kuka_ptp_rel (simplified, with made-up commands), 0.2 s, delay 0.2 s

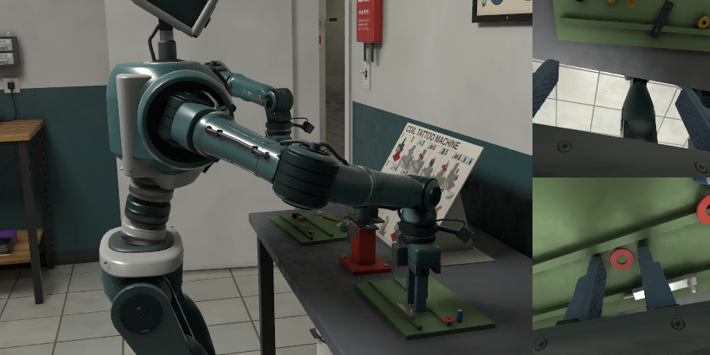R joints 70 62 -88 96 -101 76 -142, 451 -339 875, 0 0 -100, -5 -100 0, 31. L joints 103 70 -109 136 -91 82 -115, 314 252 990, -1 0 -100, -1 -100 0, 110. Torso joints 444. Base. Camera -25 -1442 1379, 17 96 -22, 98 -18 -3

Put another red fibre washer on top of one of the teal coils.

R: PTP_REL {A1 0.04, A2 0.05, A3 0.02, A4 0.07, A5 0.00, A6 0.04, A7 0.04}
